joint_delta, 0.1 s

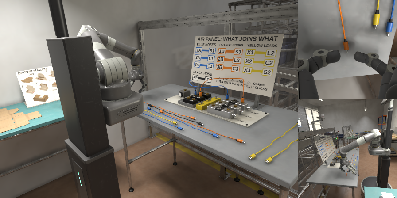R joints -82 65 -60 88 -96 -79 40, 481 436 61, -5 1 -100, -98 17 5, 27, tips 0 -26 158, 30 122 159, 0 24 160, -30 125 157. Torso joints 809. Base. Camera -375 -801 521, 58 75 -32, 77 -63 -8

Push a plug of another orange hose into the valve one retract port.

R514507513490503495466502t500500500i500503497m500502500r500500500
